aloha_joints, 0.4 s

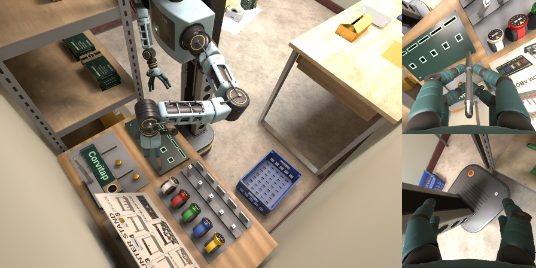R joints -23 52 -62 88 123 -8 5, 63 -168 591, 6 61 -79, 63 -64 -45, 112, tips 19 -66 131, 19 66 131, -19 66 131, -19 -66 131. L joints 53 81 -40 102 87 -104 -100, 421 439 1046, 0 0 -100, 47 88 0, 9, tips 19 12 130, 19 -13 131, -19 -6 128, -19 6 128. Torso joints 726. Base. Camera 589 856 1880, -36 -39 -85, -82 57 9
[0.925, 1.420, -0.703, 1.784, 1.525, -1.814, -1.742, 0.08, 0.019, 0.012, 0.130, 0.019, -0.013, 0.131, -0.019, -0.006, 0.128, -0.019, 0.006, 0.128, -0.393, 0.914, -1.090, 1.544, 2.152, -0.141, 0.079, 1.00, 0.019, -0.066, 0.131, 0.019, 0.066, 0.131, -0.019, 0.066, 0.131, -0.019, -0.066, 0.131, 0.726, 0.000, 0.000, 0.000]

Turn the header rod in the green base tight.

[0.888, 1.480, -0.688, 1.864, 1.570, -1.779, -2.648, 0.00, 0.019, 0.004, 0.127, 0.019, 0.003, 0.124, -0.019, 0.001, 0.125, -0.019, -0.002, 0.124, -0.392, 0.914, -1.093, 1.544, 2.151, -0.138, 0.081, 1.00, 0.019, -0.066, 0.131, 0.019, 0.066, 0.131, -0.019, 0.066, 0.131, -0.019, -0.066, 0.131, 0.726, 0.000, 0.000, 0.000]
